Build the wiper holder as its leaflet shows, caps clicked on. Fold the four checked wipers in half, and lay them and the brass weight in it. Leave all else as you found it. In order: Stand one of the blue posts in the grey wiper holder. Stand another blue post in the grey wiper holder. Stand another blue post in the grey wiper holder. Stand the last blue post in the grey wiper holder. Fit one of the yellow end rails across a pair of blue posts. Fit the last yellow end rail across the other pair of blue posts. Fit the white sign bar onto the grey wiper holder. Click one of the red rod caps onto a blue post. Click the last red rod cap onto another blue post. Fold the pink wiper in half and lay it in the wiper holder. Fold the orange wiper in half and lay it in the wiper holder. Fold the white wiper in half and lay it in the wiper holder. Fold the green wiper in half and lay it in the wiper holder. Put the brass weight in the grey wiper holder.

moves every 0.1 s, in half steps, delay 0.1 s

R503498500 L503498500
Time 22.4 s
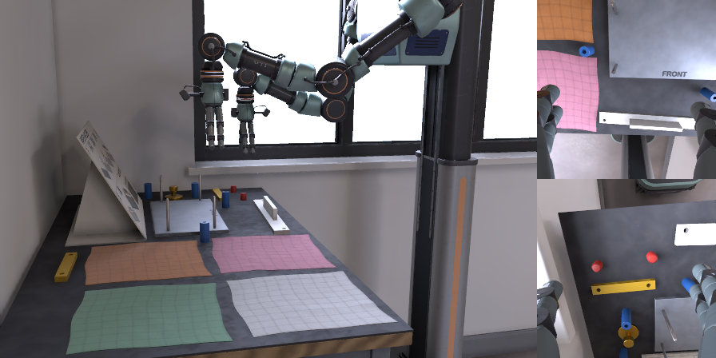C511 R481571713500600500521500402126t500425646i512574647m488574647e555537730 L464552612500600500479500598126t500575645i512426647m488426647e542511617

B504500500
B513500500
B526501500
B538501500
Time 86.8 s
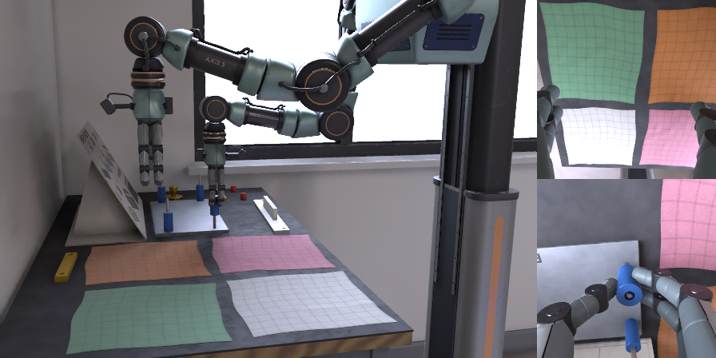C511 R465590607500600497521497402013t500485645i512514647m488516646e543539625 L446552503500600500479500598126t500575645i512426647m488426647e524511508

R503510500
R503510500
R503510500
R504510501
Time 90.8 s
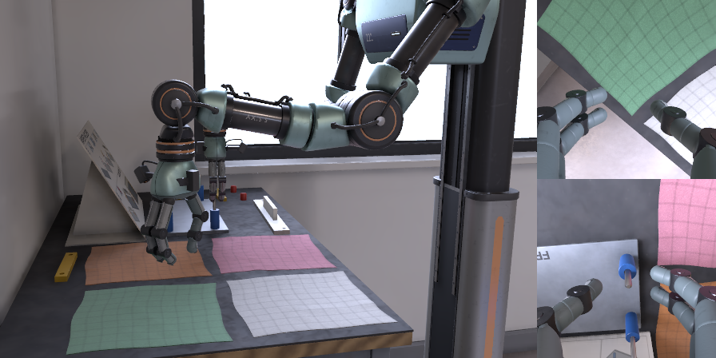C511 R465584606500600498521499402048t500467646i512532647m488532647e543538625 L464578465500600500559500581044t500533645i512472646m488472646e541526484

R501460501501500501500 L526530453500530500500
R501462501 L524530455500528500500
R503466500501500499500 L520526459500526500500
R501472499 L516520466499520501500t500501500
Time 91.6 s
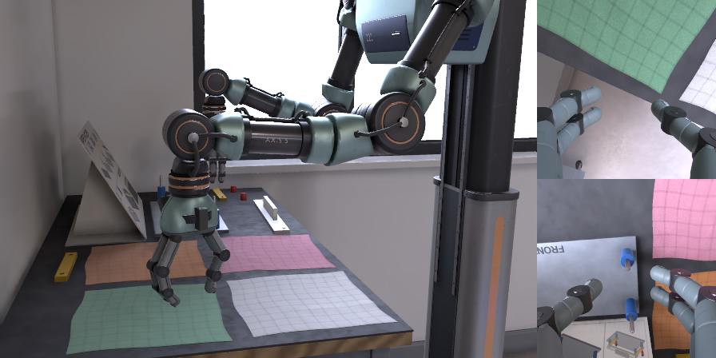C511 R465573606500600499521499402048t500467646i512532647m488532647e540538625 L470588451500600500581500559050t500534646i512467647m488467647e547527475

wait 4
L501496501
R501500501
hold
hold
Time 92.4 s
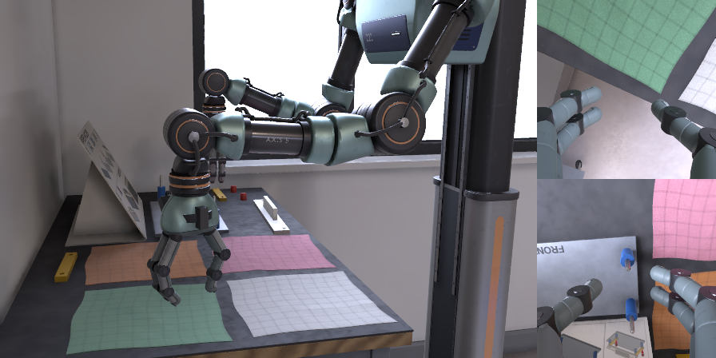C511 R465573607500600499521499402048t500467646i512532647m488532647e540538625 L471588451500600500580500559050t500534646i512467647m488467647e547527475

hold
B503499496
B510494485
B521488470
R496502504500500500500 B531481454
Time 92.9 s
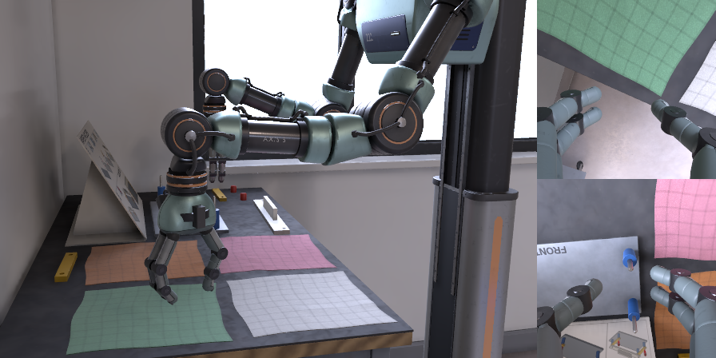C511 R465573609500600500520500402048t500467646i512532647m488532647e539538626 L468587453499600500581501558050t500534646i512467647m488467647e544527476

B540475441
B546470430
B549468427
L506496502 B549468425
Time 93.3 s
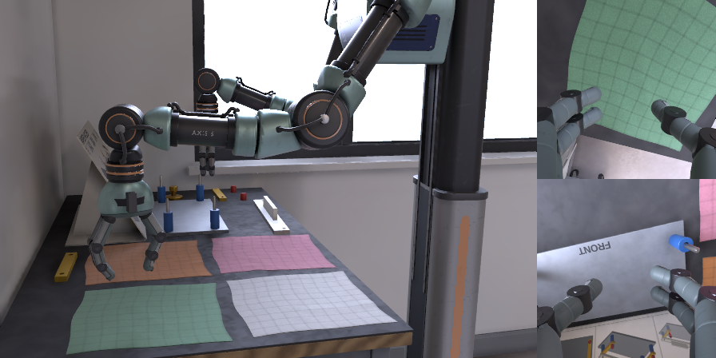C511 R457573634500600500504500400048t500467646i512532647m488532647e534538640 L436588480500600500589500545050t500534646i512467647m488467647e515527491

L508494499500500500500 B546470430
B540474438
B534479448
B523486464
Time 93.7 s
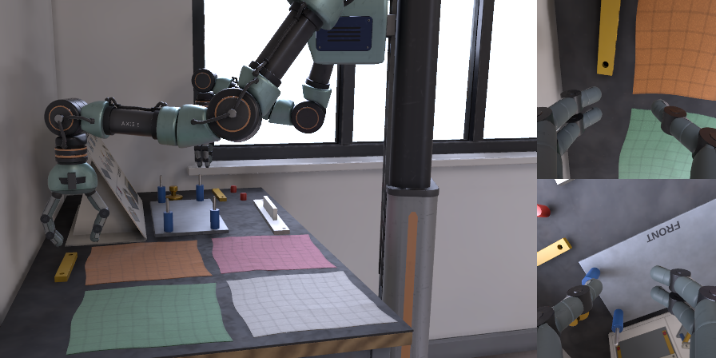C511 R454573669500600500484500401048t500467646i512532647m488532647e530538659 L402587522500600500597500526050t500534646i512467647m488467647e482527516

B513492481
hold
L507498493
hold
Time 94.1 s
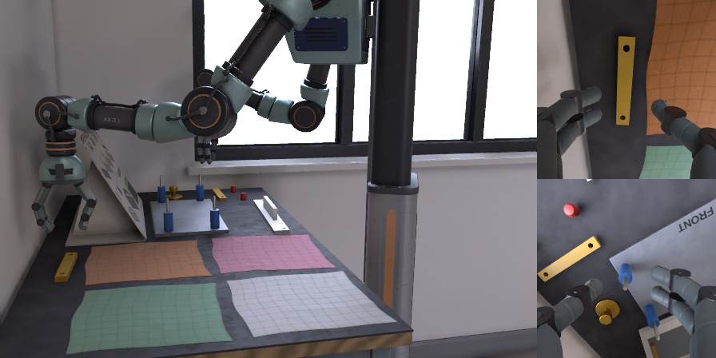C511 R454573681500600499477499403048t500467646i512532647m488532647e530538665 L393587538500600500598500519050t500534646i512467647m488467647e472528526

hold
hold
hold
hold
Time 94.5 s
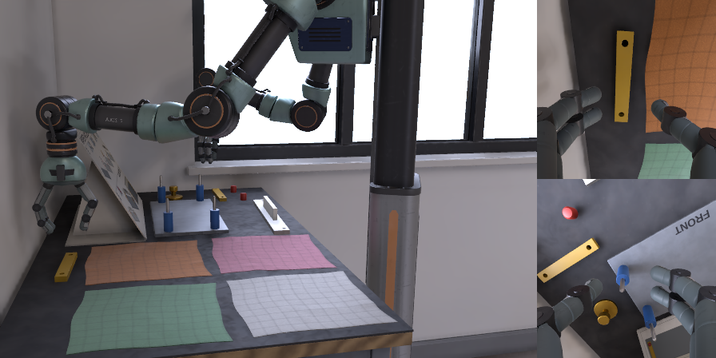C511 R455573680500600500478500403048t500467646i512532647m488532647e530538665 L393588537500600500598500520050t500534646i512467647m488467647e472527526

hold
hold
hold
L501508499t500494500i500505500m500505500
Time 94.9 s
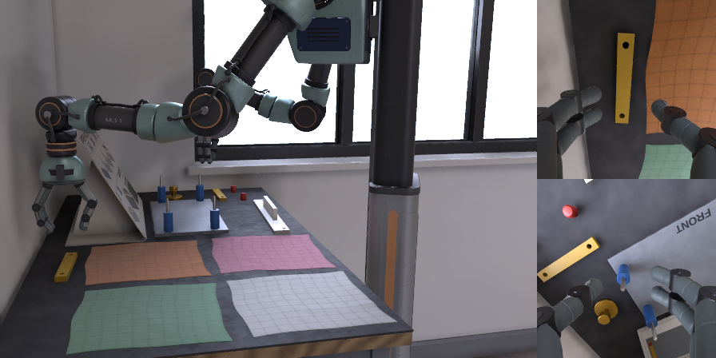C511 R455573680500600500478500403048t500467646i512532647m488532647e530538665 L393588537500600500598500520050t500534646i512467647m488467647e472527526

L500518500
L500528500i500505500m500505500
L501534499t500496499i500503499m500503499
L503544497t500499500i500502500m500502500
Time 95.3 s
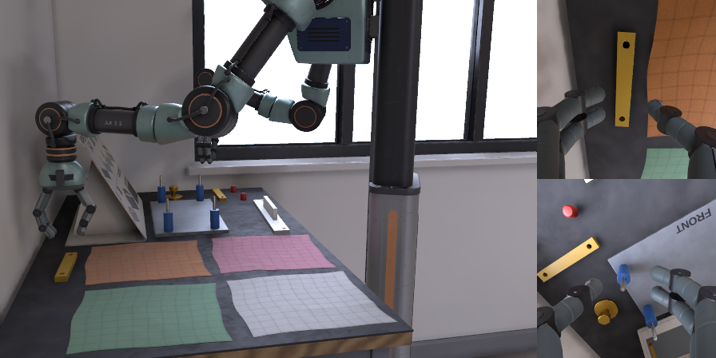C511 R454573680500600500478500403048t500467646i512532647m488532647e530538665 L393591537500600500598500520041t500529646i512471647m488471647e472527526

L503546497
L501544499
L501540499
L501532499
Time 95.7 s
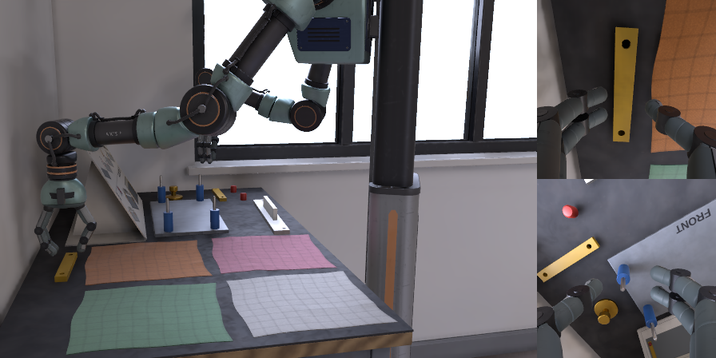C511 R455573680500600500478500403048t500467646i512532647m488532647e530538665 L393601537500600500598500520038t500528646i512473647m488473647e471526527

L504522498
L503510500
L503502500
hold
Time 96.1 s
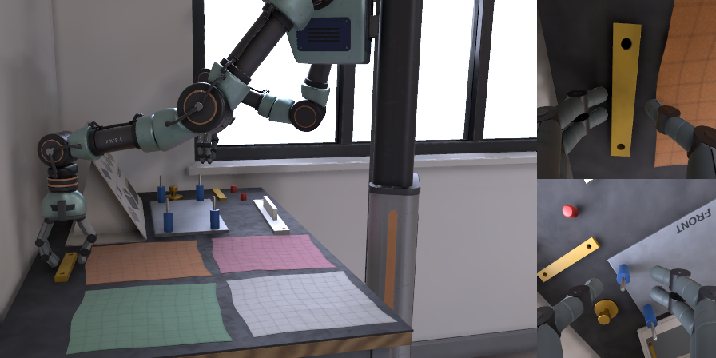C511 R454573680500600500478500403048t500467646i512532647m488532647e530538665 L393606536500600500598500520038t500528646i512473647m488473647e470526528

hold
L500500500
L500504500
L500508500
L503508500
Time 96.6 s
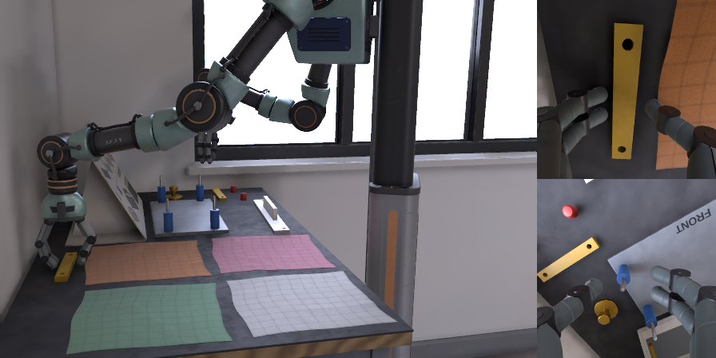C511 R455573680500600500478500403048t500467646i512532647m488532647e530538665 L393607537500600500598500520038t500528646i512473647m488473647e469525528

L503506500
hold
L503498500
hold
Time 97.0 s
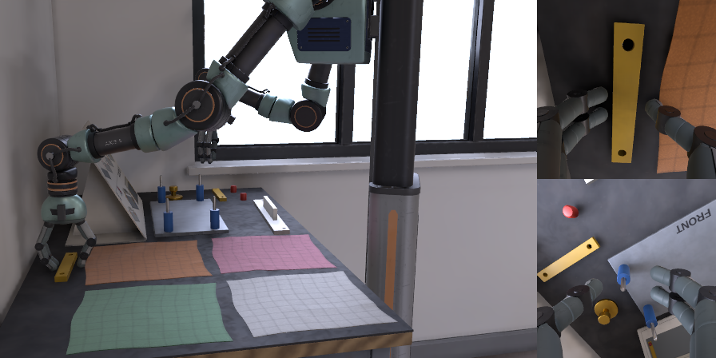C511 R455573680500600500478500403048t500467646i512532647m488532647e530538665 L393608537500600500598500520038t500528646i512473647m488473647e468525529

hold
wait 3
Lt500495500i500505500m500504500
Lt500494500m500505500
Li500505500m500505500
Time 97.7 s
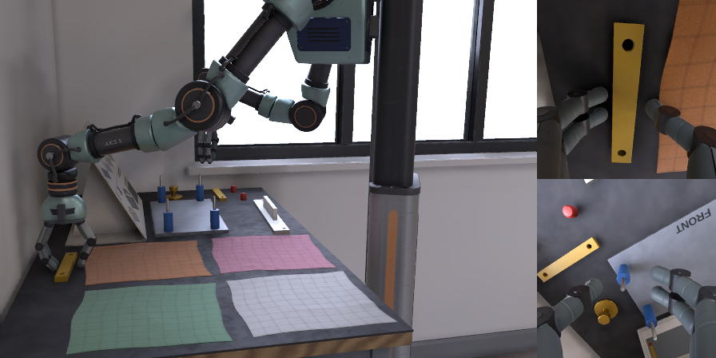C511 R455573680500600500478500403048t500467646i512532647m488532647e530538665 L393608537500600500598500520037t500527646i512474647m488474647e468525529

Lt500494500i500505500m500505500
Lt500494500i500505500m500505500
Lt500493500i500506500m500505500
Lt500493499i500506500m500506500
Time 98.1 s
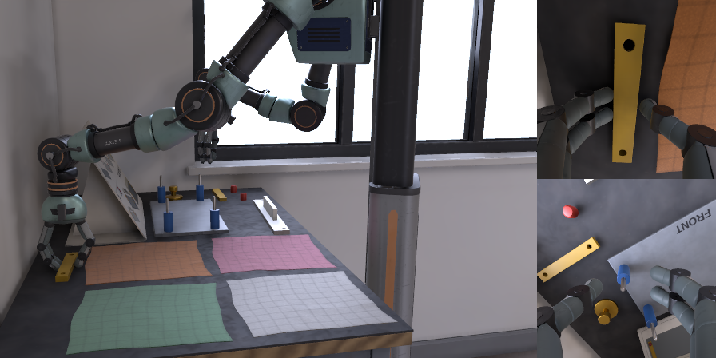C511 R455573680500600500478500403048t500467646i512532647m488532647e530538665 L393608537500600500598500520025t500521646i512480647m488480647e468525529

Lt500497499i500501500m500501500
Lt500490496i500506498m500506498
Lt500482492i500512495m500512495
Lt500476489i500517493m500517493
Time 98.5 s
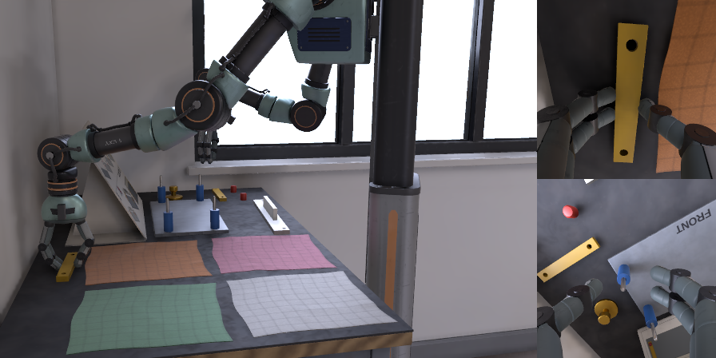C511 R455573680500600500478500403048t500467646i512532647m488532647e530538665 L393608537500600500598500520021t500520646i512482647m488482647e468525529

Lt500478490
Lt500478490i500517493
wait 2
L503484500
L503468500
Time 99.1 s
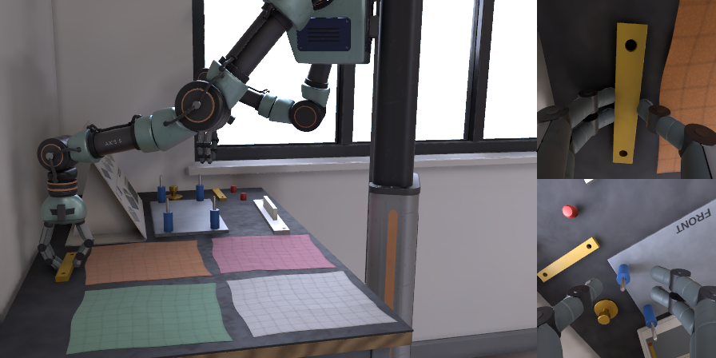C511 R455573680500600500478500403048t500467646i512532647m488532647e530538665 L393608537500600500598500520018t500518645i512483647m488483647e468525529

L503450500
L504438501
L507430504
L509426505
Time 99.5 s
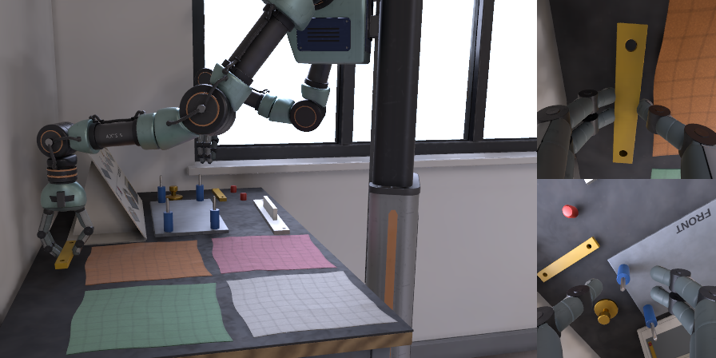C511 R455573680500600500478500403048t500467646i512532647m488532647e530538665 L393599537500600500598500520018t500518645i512483647m488483647e471527527

L509428505
L509436505
L506448505
L506460502
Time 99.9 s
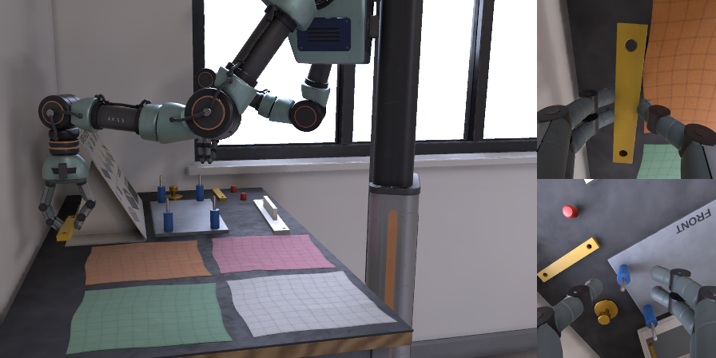C511 R455573680500600500478500403048t500467646i512532647m488532647e530538665 L394585538500600500598500520018t500518645i512483647m488483647e474528526

L504476501
hold
hold
hold
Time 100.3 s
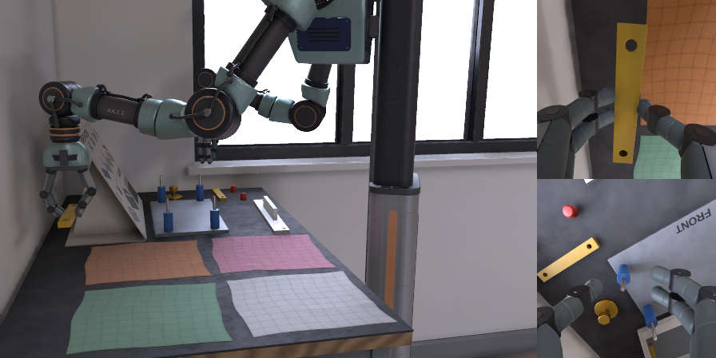C511 R455573680500600500478500403048t500467646i512532647m488532647e530538665 L395580538500600500598500520018t500518645i512483647m488483647e474528525

B499498501
B496492506
B492482512
B489472519
B485462525
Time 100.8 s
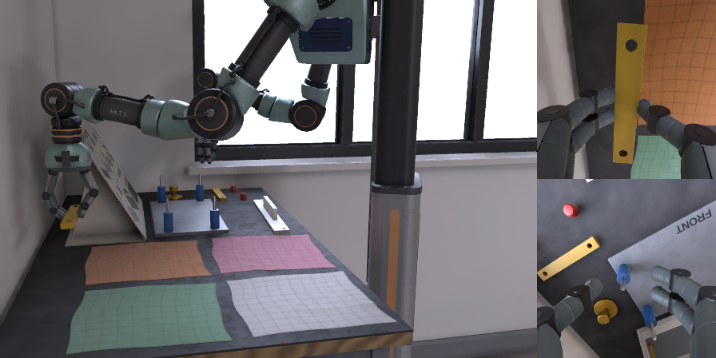C511 R455573680500600500479500402048t500467646i512532647m488532647e531538667 L397581538500600501598500521018t500518645i512483647m488483647e477528527

B481454531
B478448535
B477443538
B475437542
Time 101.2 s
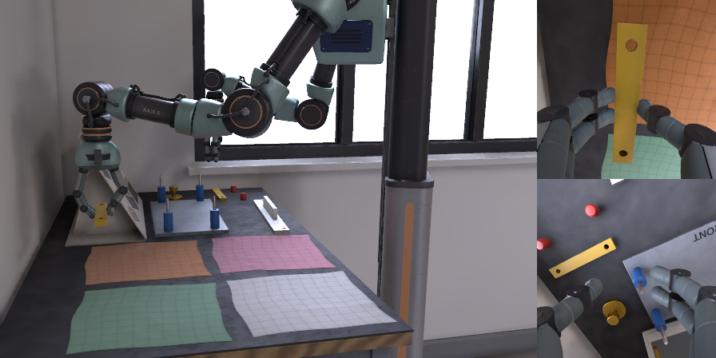C511 R458573689500600500487500401048t500467646i512532647m488532647e535538682 L413580542500600500596500529018t500518645i512483647m488483647e492528537

B474433545
B474432547
B474432546
B475435544
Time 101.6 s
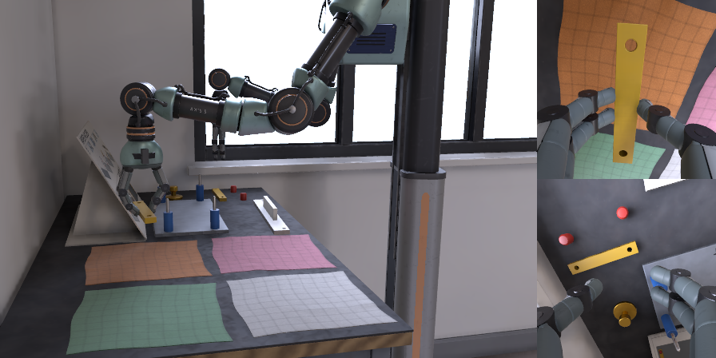C511 R462573700500600500500500400048t500467646i512532647m488532647e538538703 L435580549500600500591500541018t500518645i512483647m488483647e514528554

B476438541
B477442540
B479449535
B482456530
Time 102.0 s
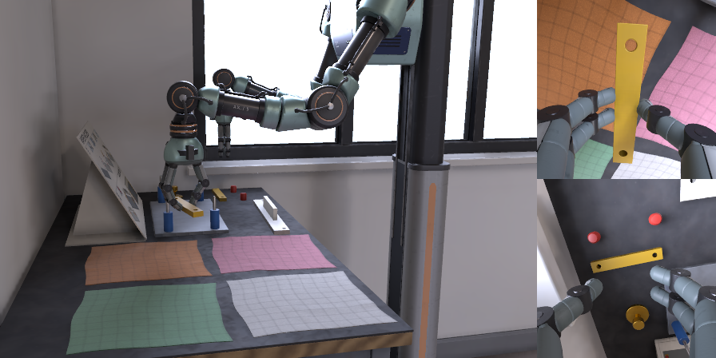C511 R463573713500600500512500401048t500467646i512532647m488532647e539538724 L455580560500600500586500552018t500518645i512483647m488483647e533528574

B485463525
B488473518
B492482512
Lt500479491m500517493
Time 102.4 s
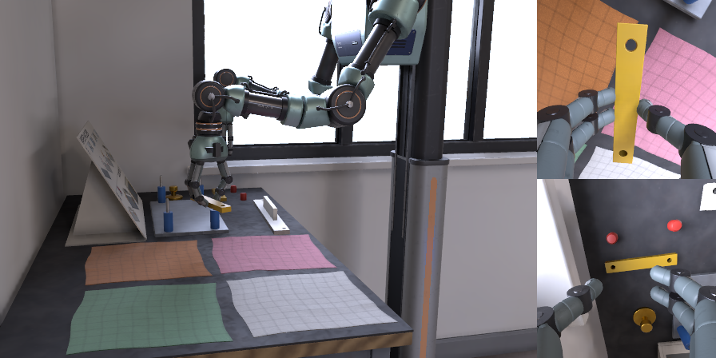C511 R464573721500600499519499402048t500467646i512532647m488532647e538538737 L467580567500600500582500558018t500518645i512483647m488483647e544528587

hold
hold
hold
hold
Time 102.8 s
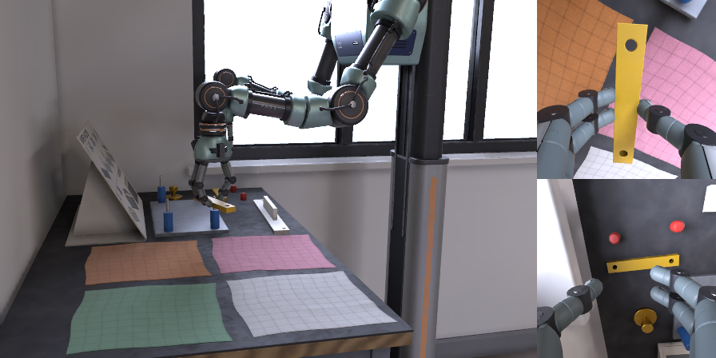C511 R463573721500600500520500402048t500467646i512532647m488532647e538538738 L468580567500600500581500559018t500518645i512483647m488483646e545528588

hold
hold
hold
hold
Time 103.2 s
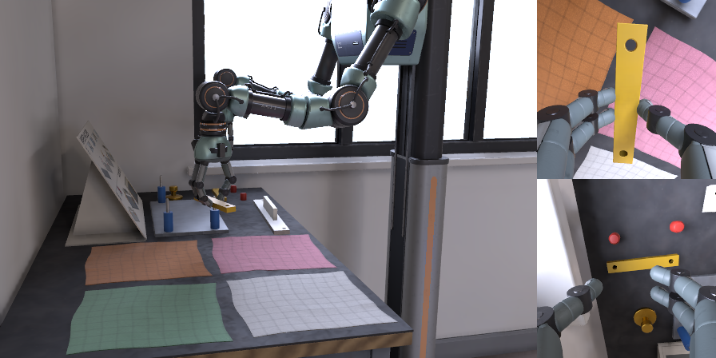C511 R464573721500600500520500402048t500467646i512532647m488532647e538538738 L468580568500600500581500559018t500518645i512483647m488483646e545528588

hold
hold
R503500500500506500500t500502499i500498499m500498499 L500498506500494500500
R501504499500514500500t500507499i500494499m500494499 L498498511500490500500
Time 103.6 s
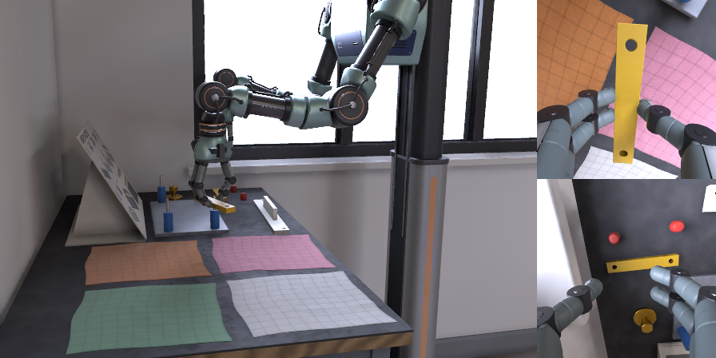C511 R464573721500600500520500402048t500467646i512532647m488532647e538538739 L468580567500600500581500559018t500518645i512483647m488483646e545528588

R500508497500522500500t500502500i500497500m500498500 L494498516500484500500
R497510495500528500500t500508499i500493499m500494499 L491498519500478500500
R498510493500532500500t500499500i500501500m500500501 L490498523500474500500
R498512493500536500500 L487498526500472500500
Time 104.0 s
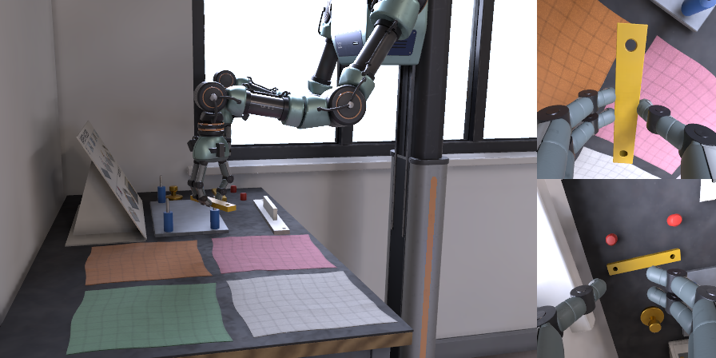C511 R463575720500600500506500400040t500471645i512527647m488529646e538538737 L467580570500600500574500567018t500518645i512483647m488483646e544528590

R498512493500536500500t500497501 L487498526500472500500
R498512493500536500500t500498501m500501500 L487498526499472501500
R498512493500536500500 L490500526499470501500
R498512493500536500500 L490500526500470500500
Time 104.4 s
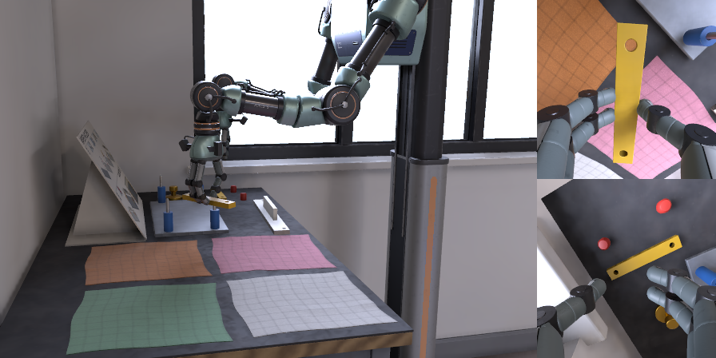C511 R462578719500600500481500402042t500470645i512529646m488529647e538538735 L464581575500600500559500580018t500518645i512483647m488483646e541528594

R498512493500538500500 L487498526500472500500
R498512493501536501500 L486498525500472500500
R498514493501536501500 L487498526500472500500
R499514492499536501500 L490500526500470500500
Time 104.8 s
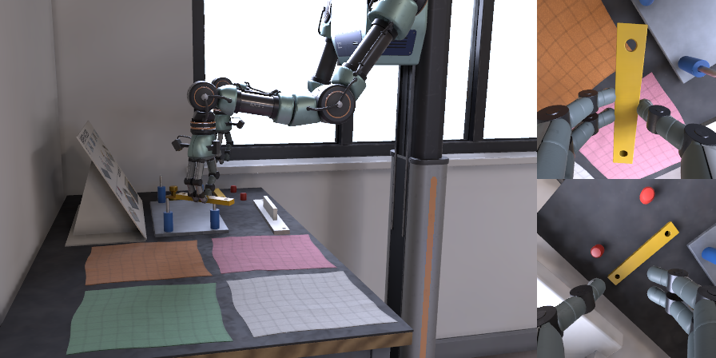C511 R461580717500600500456500410042t500470646i512529646m488529647e538538733 L461581580500600500542500591018t500518645i512483647m488483646e539527598

R498512493499536501500 L489498525499472501500
R498512493500536500500 L489498525499472501500
R498512493500536500500 L487498526501472501500
R498512493500536500500 L487500526501472501500
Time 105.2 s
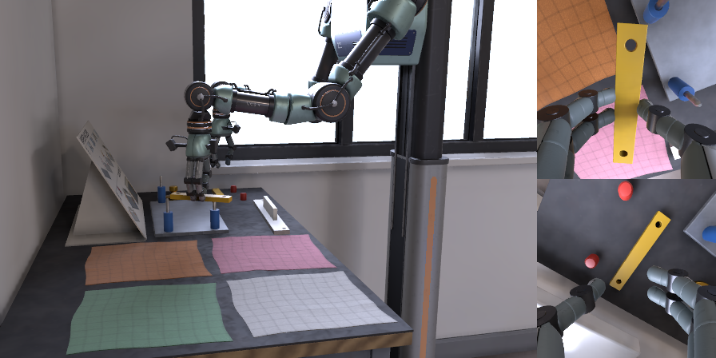C511 R461584716500600500435500424042t500470646i512529646m488529647e538538731 L458581586500600499522501597018t500518645i512483647m488483646e536526602

R499512492500536500500 L489500525500472500500
R499512492500536500500 L490500526500472500500
R498512493500538500500 L489498528500470500500
R497512495500536500500 L489498525500472500500
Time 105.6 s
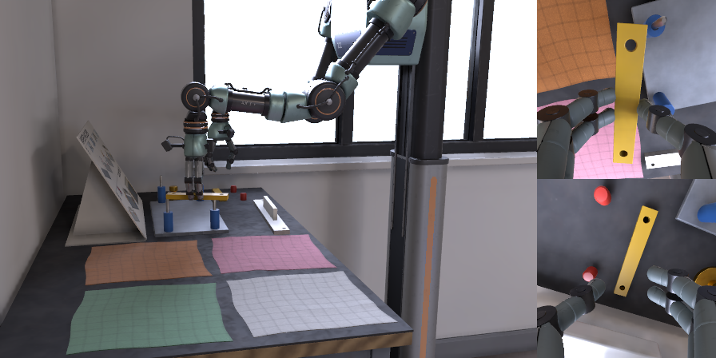C511 R460587714500600500417500444042t500470646i512529646m488529647e538538729 L455582591500600500502500600018t500518645i512483647m488483646e534525605

R498512493500534500500 L490498523500474500500
R498510493501530501500 L491498522500476500500t500480492i500518493
R498508493501524501500 L493498517500480500500
R500504494499518501500 L494498513500484500500
